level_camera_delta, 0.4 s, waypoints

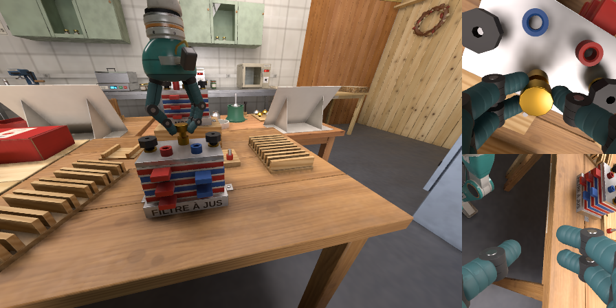R 285 -24 -29, -69 68 25, -28 -57 77, 30, tips 0 -24 145, 12 23 147, -12 23 146. L -106 93 316, 0 100 0, -80 1 -60, 18, tips 0 18 145, 12 -16 146, -12 -19 147. Base. Head 28 27. Camera 256, 0 45 89, 100 0 0

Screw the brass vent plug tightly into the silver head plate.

R499500500500500500501t500500500i500500500m500500500 L497499501500504501505t500503500i500497500m500497500 B500500500 E499499
